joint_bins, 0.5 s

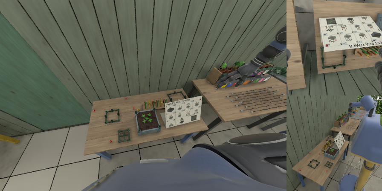R joints 18 108 -31 99 -68 27 11, 504 -789 535, 9 22 -97, 8 97 23, 152, tips 0 -92 177, 15 90 178, -15 90 178. Torso joints 902. Base. Camera 129 -30 1034, 64 -15 -76, -23 -97 -1

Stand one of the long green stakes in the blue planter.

159 107 95 134 128 115 131 255 128 128 128 128 128 128 128 128 128 128 128 128 128
